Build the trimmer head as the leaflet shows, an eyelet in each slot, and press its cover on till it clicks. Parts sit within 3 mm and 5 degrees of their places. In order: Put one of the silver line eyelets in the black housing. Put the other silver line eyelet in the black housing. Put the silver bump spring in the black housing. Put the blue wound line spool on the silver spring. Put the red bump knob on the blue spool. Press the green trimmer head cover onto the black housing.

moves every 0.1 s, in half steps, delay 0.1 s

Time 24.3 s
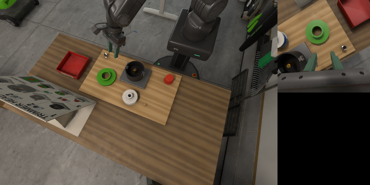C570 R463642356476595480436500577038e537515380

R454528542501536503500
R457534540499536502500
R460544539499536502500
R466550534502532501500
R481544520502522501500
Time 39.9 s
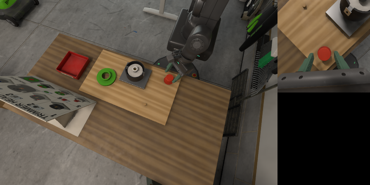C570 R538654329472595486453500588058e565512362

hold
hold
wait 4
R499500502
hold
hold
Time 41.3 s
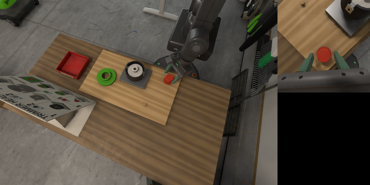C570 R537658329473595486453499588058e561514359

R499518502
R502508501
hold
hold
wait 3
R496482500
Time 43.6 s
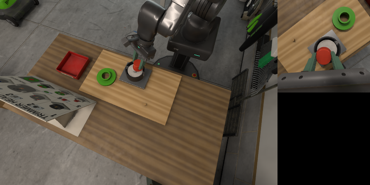C570 R495637335476595482441501581039e558509377

R495520502
hold
hold
hold
hold
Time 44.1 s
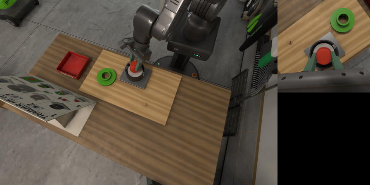C570 R492641336476595482440500580039e554510374

R502500501
R502504501
R502508501
R500512500
R502516501
R502516501
R502512501
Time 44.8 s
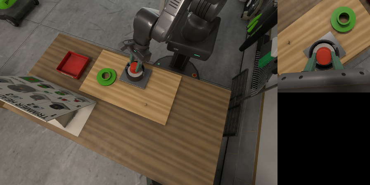C570 R492644336476595482441500580039e552512372

R502510501
hold
hold
R502500501500498500514
R502500501500500500513
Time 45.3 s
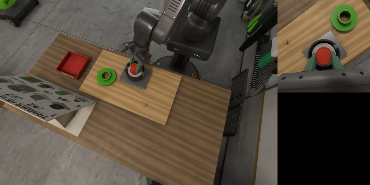C570 R492646336476595482440500580039e551512370

R502500501500500500500
hold
hold
hold
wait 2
R502480501
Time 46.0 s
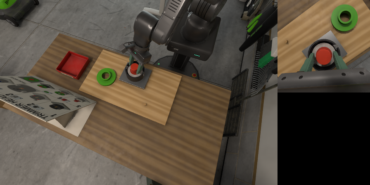C570 R492646336476595481440500580052e551512370

R499460502500500500521
R488452502500502500500
R474456500500504500500
R449474498499506502500
R425496499499508502500
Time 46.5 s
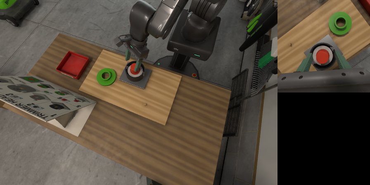C570 R488636336475595482442500581073e555510375

R409522499499510502500
R403538498499510502500
R403550498498510504500
R409558499498512504500
R425560499499510502500
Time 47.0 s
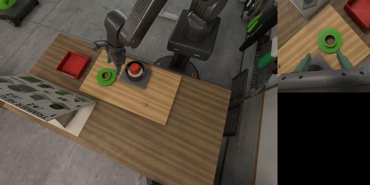C570 R463645335472595483449500586073e538518368

R440558499499508502500
R463546500
R485532500501502503500
R497514501
R502504501499500502500
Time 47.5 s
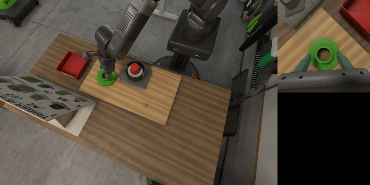C570 R451658335471594485454500589073e523529362

hold
hold
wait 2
R506496502
hold
hold
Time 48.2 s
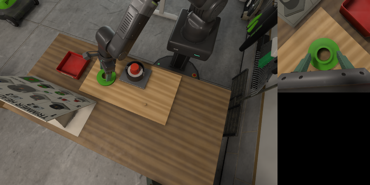C570 R451658335470594484454500589073e523529361

hold
R503506499
R503516499
R502520501
R502516501500500500473
R502510501
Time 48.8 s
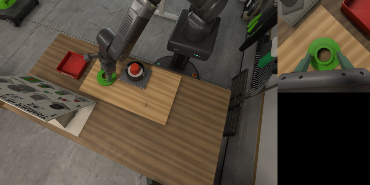C570 R451661334470594484454500589073e521531360

R502504501
hold
hold
hold
hold
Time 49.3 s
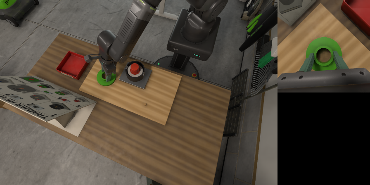C570 R451663334470594484454500589054e520532360

hold
R504478502
R506456500
R521428502500496500500
R538414503500492500500
R558410502500492500500
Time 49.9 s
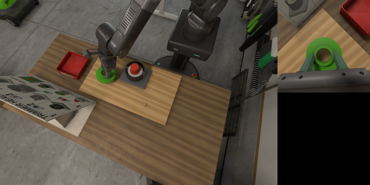C570 R454652335471594484452500588054e525527363

R573418502500492500500
R588430502500490500500
R596444503500490500500
R602460506500490500500
R602476506501490498500
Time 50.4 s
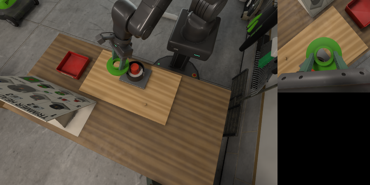C570 R475633335471594481445500583054e547512374

R585496503
R565516501500496500500
R537528500498496499500
R515528500
R504518502
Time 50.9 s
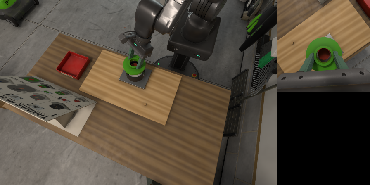C570 R493635336473594480440500580054e559508378

R502506501
hold
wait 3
R500500500
hold
hold
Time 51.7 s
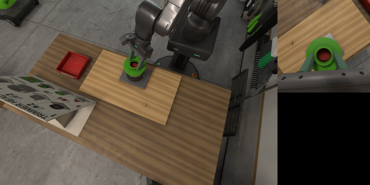C570 R492637336473594480440500580054e557509377

hold
R501502503
R501508503501500503500
R502512501
R503514499
R500516500
